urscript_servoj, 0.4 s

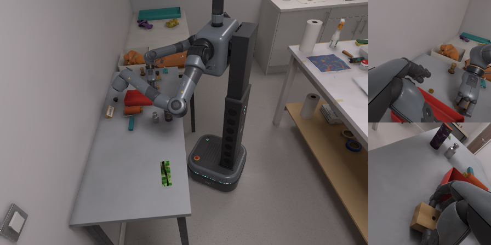R joints 48 17 -55 81 82 -76 -64, 483 90 891, 0 1 -100, -51 86 1, 20, tips 16 21 107, 26 71 109, 6 44 68, -13 40 60. L joints -6 56 14 114 102 -68 12, 483 293 1063, -19 -71 -67, -97 26 0, 96, tips 17 13 122, 29 -106 123, 6 -107 125, -18 -107 121. Torso joints 744. Base. Camera -394 1221 1873, 36 -62 -69, -89 -45 -6
servoj([0.8429, 0.3047, -0.9535, 1.4066, 1.4325, -1.3207, -1.1167]) # right
rq_move(202) # right
set_thumb([0.016, 0.021, 0.107]) # right
set_index([0.026, 0.071, 0.109]) # right
set_middle([0.006, 0.044, 0.068]) # right
set_ring([-0.013, 0.040, 0.060]) # right
servoj([-0.1095, 0.9700, 0.2362, 1.9948, 1.7842, -1.1928, 0.2100]) # left
rq_move(0) # left
set_thumb([0.017, 0.013, 0.122]) # left
set_index([0.029, -0.106, 0.123]) # left
set_middle([0.006, -0.107, 0.125]) # left
set_ring([-0.018, -0.107, 0.121]) # left
set_torso([0.744])
set_base([0.000, 0.000, 0.0000])

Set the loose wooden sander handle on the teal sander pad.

servoj([0.8281, 0.3934, -0.8979, 1.5684, 1.4203, -1.3394, -0.9590]) # right
rq_move(242) # right
set_thumb([0.018, 0.033, 0.104]) # right
set_index([0.025, 0.060, 0.105]) # right
set_middle([0.006, 0.044, 0.065]) # right
set_ring([-0.013, 0.041, 0.057]) # right
servoj([-0.1106, 0.9703, 0.2363, 1.9978, 1.7831, -1.1917, 0.2121]) # left
set_index([0.029, -0.106, 0.124]) # left
set_base([0.000, 0.000, 0.0003])
